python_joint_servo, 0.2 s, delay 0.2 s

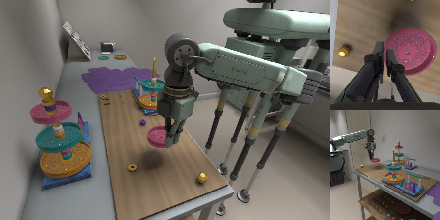R joints -80 107 77 92 72 102 144, 664 270 121, 1 1 -100, 35 -94 0, 3. Torso joints 598. Base. Camera 836 596 450, -35 -77 -53, -93 37 7
arm.servo_j([-1.402, 1.872, 1.338, 1.608, 1.262, 1.778, 2.509])
arm.gripper.move(0.003)
torso.move(0.598)
base.move(0.000, 0.000, 0.000)

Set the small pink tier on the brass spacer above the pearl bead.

arm.servo_j([-1.372, 1.969, 1.217, 1.708, 1.111, 1.835, 2.311])
arm.gripper.move(0.000)
